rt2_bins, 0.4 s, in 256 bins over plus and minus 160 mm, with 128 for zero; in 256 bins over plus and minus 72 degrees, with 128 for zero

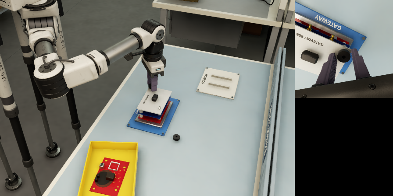R 649 127 85, 0 0 -100, -82 58 0, 30. Base. Camera 1214 -689 837, -45 63 -63, 81 59 1

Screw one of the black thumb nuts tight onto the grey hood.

0 128 128 128 128 128 111 255 128 128 128
